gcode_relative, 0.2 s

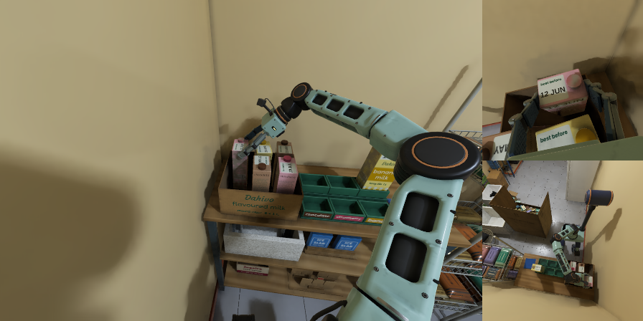R 599 168 196, 3 70 -72, 100 -4 1, 89. Base. Head 4 35. Camera 8 140 552, 81 5 -58, 6 -100 0

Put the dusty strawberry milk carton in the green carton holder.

G91 G1 X0.0 Y0.0 Z0.0 A0.0 B0.0 C0.0 S78.7
